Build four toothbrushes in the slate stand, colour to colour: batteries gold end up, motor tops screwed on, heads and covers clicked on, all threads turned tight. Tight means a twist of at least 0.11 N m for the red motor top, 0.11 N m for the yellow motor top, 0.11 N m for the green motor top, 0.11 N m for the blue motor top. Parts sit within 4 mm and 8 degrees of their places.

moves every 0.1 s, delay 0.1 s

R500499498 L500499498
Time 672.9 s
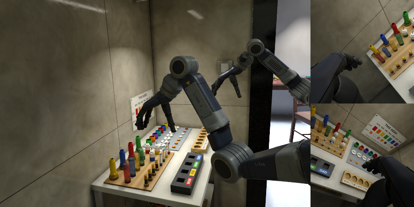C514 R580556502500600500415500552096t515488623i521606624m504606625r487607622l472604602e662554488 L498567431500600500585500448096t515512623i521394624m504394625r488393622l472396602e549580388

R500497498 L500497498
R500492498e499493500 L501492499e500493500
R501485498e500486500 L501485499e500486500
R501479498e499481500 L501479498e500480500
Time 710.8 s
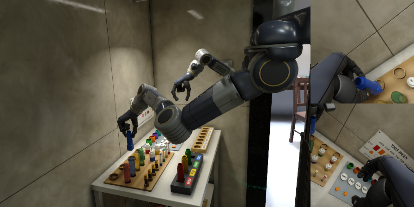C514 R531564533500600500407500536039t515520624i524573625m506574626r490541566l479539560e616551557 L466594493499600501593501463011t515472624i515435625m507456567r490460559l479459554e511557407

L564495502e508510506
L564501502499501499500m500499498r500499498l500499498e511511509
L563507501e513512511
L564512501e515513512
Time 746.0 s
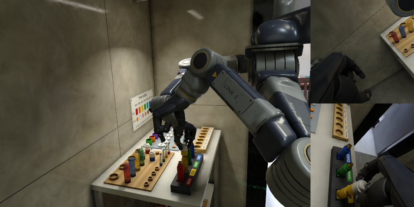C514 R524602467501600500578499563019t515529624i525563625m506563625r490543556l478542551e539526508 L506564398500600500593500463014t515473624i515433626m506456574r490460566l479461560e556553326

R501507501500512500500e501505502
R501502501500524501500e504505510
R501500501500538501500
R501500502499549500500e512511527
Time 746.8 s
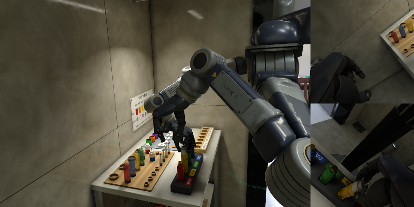C514 R524605467501600499596499471019t514529624i525563625m506563625r490543556l478542551e546533524 L506564398500600500593500463014t515473624i515433626m506456574r490460566l479461560e556553326

R502500501499554501500e538507542
R502500501499554501500e540503539
R502500501500554500500
R502500501500552500500e535492528
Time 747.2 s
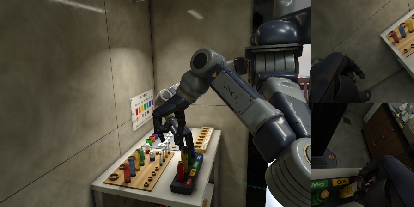C514 R524605467500600499543499410019t515529624i525563625m506563625r490543556l478542551e562536542 L507564398500600500593500463014t515473624i515433626m506456574r490460566l479461560e556553326

R502500501500543501500
R502500500500533501500e512477512
R502501500500529501500t505528489e501469505
R502501501500528500500
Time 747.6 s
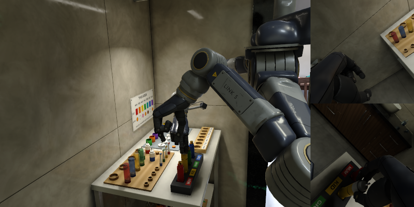C514 R524605467499600499478499402019t515529624i525563625m506563625r490543556l478542551e572530552 L507564399500600500593500463014t515473624i515433626m506456574r490460566l479461560e556553326

R502500500500525500500e498484500
R503500499500523500500e507511503
R503500500500524500500
R501500501500524500500
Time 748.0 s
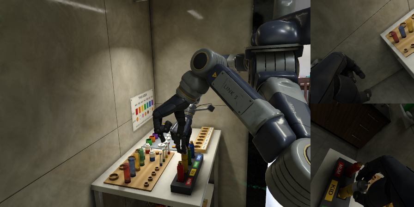C514 R525605467499600499443499418019t516529624i525563625m506563625r490543556l478542551e572524553 L506564398500600500593500463014t515473624i515433626m506456574r490460566l479461560e556553326

R501501500500530500500
R501501499500541500500
R500500500500549500500e504565473
R500500500501553500500
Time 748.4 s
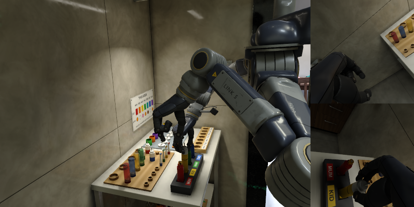C514 R525605467499600499407499463019t516529624i525563625m506563625r490543556l478542551e580553548 L507564399500600500593500463014t515473624i515433626m506456574r490460566l479461560e556553326

R500500499501554500500e479548451
R500500499501554500500e471534448
R501500499501544500500
R502500500501523500500
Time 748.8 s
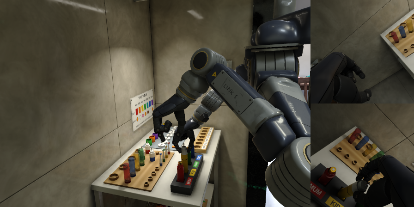C514 R524605466499600500409499540019t516529624i525563625m506563625r490543556l478542551e572570527 L506564398500600500593500463014t515473624i515433626m506456574r490460566l479461560e556553326

hold
hold
hold
hold
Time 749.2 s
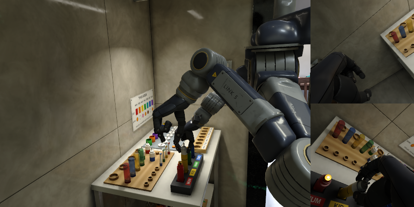C514 R525605467499600501414499551019t516529624i525563625m506563625r490543556l478542551e571571525 L507564399500600500593500463014t515473624i515433626m506456574r490460566l479461560e556553326

Rt502522493i497489497m499488495
R501500500500501500500t501509498i499496499m500495498
R501499500500500500500t500499500i500501500m500501500
R501499500500497500500t500498500i501502500m500502500
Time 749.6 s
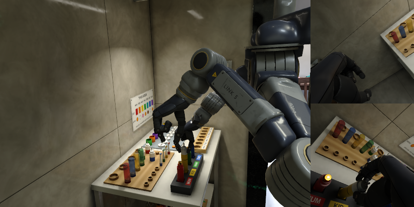C514 R524605466499600501414499552020t516528624i524564625m506564625r490543556l478542551e571571525 L506564398500600500593500463014t515473624i515433626m506456574r490460566l479461560e556553326

R501499501499488500500t500497500i500503500m500503500e503491515
R501500502499476499500t500497500i500504500m500504500
R501500502499461499500t500494500i499506500m500506500r500499502l500499501e518474541
R502499501499449500500t500496500r500498506l501498506
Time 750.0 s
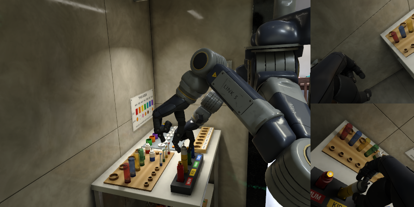C514 R524605466500600500406500534027t516525624i525567625m506567626r490543556l478542551e573567532 L506564398500600500593500463014t515473624i515433626m506456574r490460566l479461560e556553326

R503499501500444500500r500498504l500499504e519449547
R502500501500445500500t499500500r500498506l500499503
R501499501499456500500r500499505l501498503e498442524
R500498500498467500500r500499505
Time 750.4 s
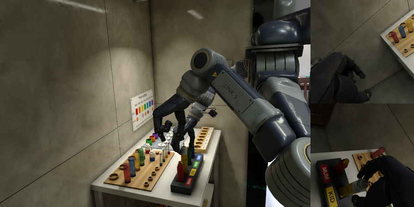C514 R525606467500600501411501455035t516522624i524572625m506572626r490541561l478540555e579546551 L507564399500600500593500463014t515473624i515433626m506456574r490460566l479461560e556553326

R500499499499471500500r500500502l501499502
R500499500499472500500r500500501l500500501
R500499500500474500500l500501501
R499499500500476501500e495499497
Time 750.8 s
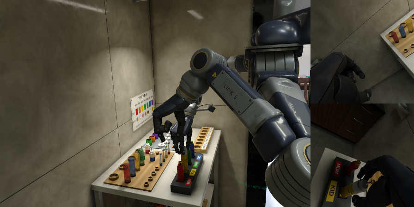C514 R525606467501600500441501419035t515522624i524572625m506572626r490540566l479538558e572525553 L506564398500600500593500463014t515473624i515433626m506456574r490460566l479461560e556553326

R501499499499475500500l500501501
R502499500499475500500
R502499500500470500500
R502500499500460500500e484521486
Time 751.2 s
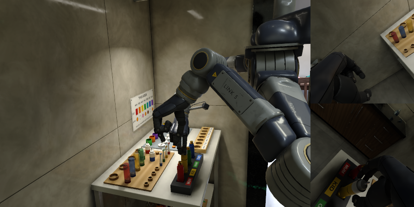C514 R524605467500600500480500402035t515522624i524572625m506572626r490540566l479539559e570531551 L507564399500600500593500463014t515473624i515433626m506456574r490460566l479461560e556553326

R501500499500453500500
R500500499500448500500e465507471
R501500499500444500500
R502499500500443501500e460496459
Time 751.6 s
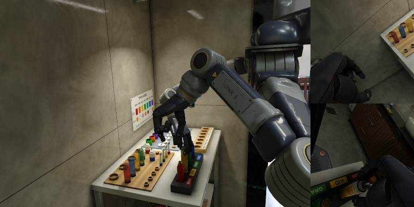C514 R524606467500600500542500409035t515522624i524572625m506572626r490540566l479539559e561535542 L506564399500600500593500463014t515473624i515433626m506456574r490460566l479461560e556553326

R502499500500444501500
R502499501501444500500e467490455
R502500501501443500500
R501500501500443501500e479487462
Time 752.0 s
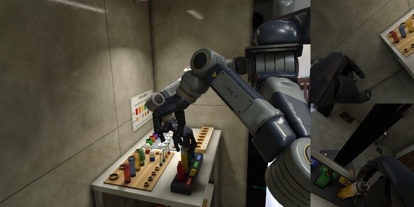C514 R524605466500600500599500484035t515522624i524572625m506572626r490540566l479539559e544532519 L507564398500600500593500463014t515473624i515433626m506456574r490460566l479461560e556553326

R502500500500446501500
R502499501501455500500
R502500501501467500500e494492484
R501500501500483500500
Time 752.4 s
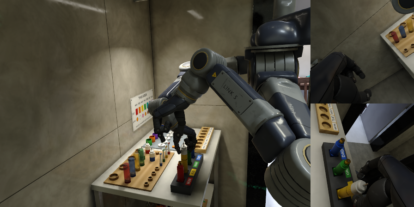C514 R525605466500600500587500550035t515522624i524572625m506572626r490540566l479539559e540529510 L506564398500600500593500463014t515473624i515433626m506456574r490460566l479461560e556553326

hold
hold
hold
R501499500500500501500t500505500i500495500m500494500
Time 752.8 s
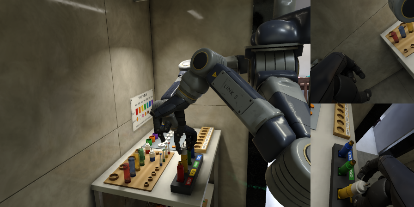C514 R524605467501600500578500562035t515522624i524572625m506572626r490540566l479539559e539527508 L506564398500600500593500463014t515473624i515433626m506456574r490460566l479461560e556553326

R502499500500499501500
Rt500505500i500495500m500494500
R501500501500501500500t500505500i500495500m500494500
Rt500505500i500495500m500494500
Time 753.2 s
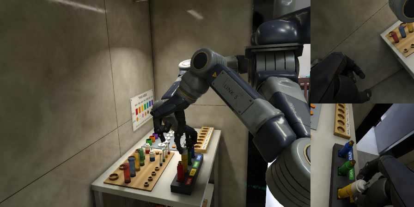C514 R524605466500600500578500563023t515527625i524566626m506565626r490540566l479539559e539527508 L507564398500600500593500463014t515473624i515433626m506456574r490460566l479461560e556553326

Rt500501500i500499500m500499500
Rt501512496i499496498m500495497r500500499l500500499
R502501500500502500500t502523492i498491497m500491495r500500497l500500497
R501501501500511500500t503529489i498486496m499487494l501500497
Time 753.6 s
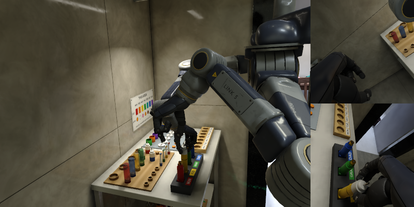C514 R525605466500600500579500561020t515529624i524565625m506563625r490540565l479539558e539527508 L506564398500600500593500463014t515473624i515433626m506456574r490460566l479461560e556553326

R501500501500524500500i498486496r500500497e503506508
R501500501500538500500m499486494r500500497l501501498
R501500501499548500500l500500498e512509527
R501500501499553500500r500500497l500500498
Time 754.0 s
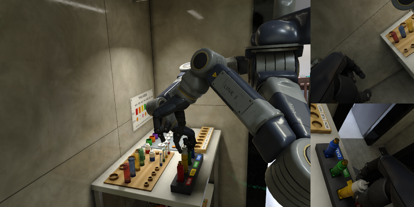C514 R524606466500600500598500522019t514530624i524564625m505563625r490540561l479540555e541530512 L506564398500600500593500463014t515473624i515433626m506456574r490460566l479461560e556553326

R501500501500554501500r500500497l500500498e521510537
R502500501500554500500
R501500501500554500500i497486495r500501498l500501498e531507541
R501500501500553501500
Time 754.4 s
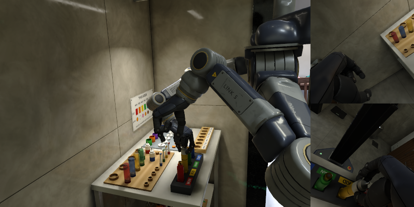C514 R524606467500600500582500443019t514530624i524564625m505563625r490540558l479540553e549534528 L506564398500600500593500463014t515473624i515433626m506456574r490460566l479461560e556553326

R501500501500553501500e538503538
R501500501500554501500t505527490r499501499l500501499
R501500502500552500500e534491528
R502500501500543500500
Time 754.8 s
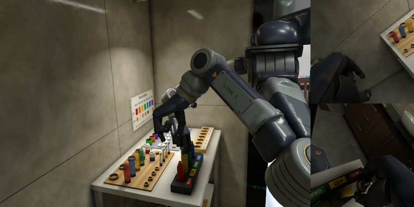C514 R524606467501600500504500400019t514529624i523564625m505563625r490541557l478541551e568534548 L507564399500600500593500463014t515473624i515433626m506456574r490460566l479461560e556553326

R502500500500534501500r500501499e511478511
R501500500500530501500e500466505
R501500501500528500500e494466499
R502500500500526500500e498484499
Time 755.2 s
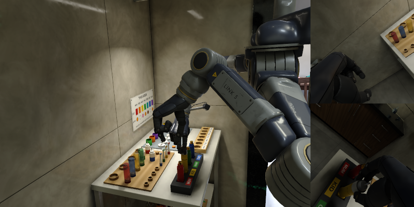C514 R524606467500600500458500409019t515529624i523564625m505563625r490542556l478541551e570521551 L507564398500600500593500463014t515473624i515433626m506456574r490460566l479461560e556553326

R503500500500524500500e508511504
R502500500500523500500
R501500501500524500500
R501501501500532500500
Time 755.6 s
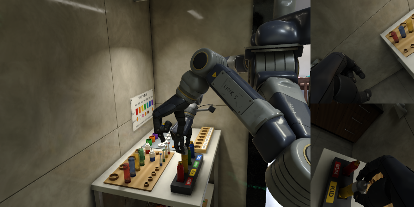C514 R525606467500600500432500427019t515529624i523564625m505563625r490542556l478541551e573526553 L507564398500600500593500463014t515473624i515433626m506456574r490460566l479461560e556553326

R501501500501542500500
R500500500501549500500e501561475
R500500500501553500500
R500500500501554500500e478546455
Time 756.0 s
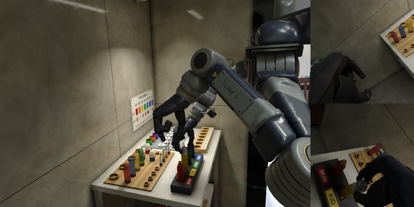C514 R524606467500600499400500494019t515529624i523564625m505563625r490542556l478541551e577557543 L507564399500600500593500463014t515473624i515433626m506456574r490460566l479461560e556553326

R501500500501554500500e471534451
R502500500501542500500
R503500500501520500500
R502500500501505500500
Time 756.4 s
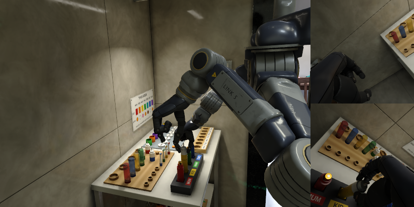C514 R524606467500600499413500550019t515529624i523564625m505563625r490542556l478541551e570568529 L506564398500600500593500463014t515473624i515433626m506456574r490460566l479461560e556553326

hold
hold
Rt501514496i499493498m500493498
R501500500500501500500t499500500i500499500m500499500
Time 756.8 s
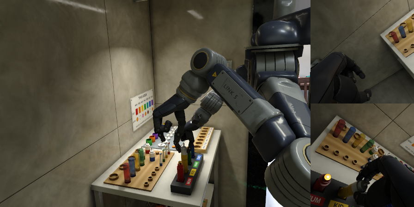C514 R524606467500600500414500551019t515529624i523564625m505563625r490542556l478541551e569568527 L507564399500600500593500463014t515473624i515433626m506456574r490460566l479461560e556553326

R501499500500500500500t500499500i500501500m500501500
R501499500500497500500t500498500i500503500m500503500
R501499501500488500500t501497500i500504500m500504500e503490514
R501499501500476500500t501494500i500507500m500507500r500499502l500499501
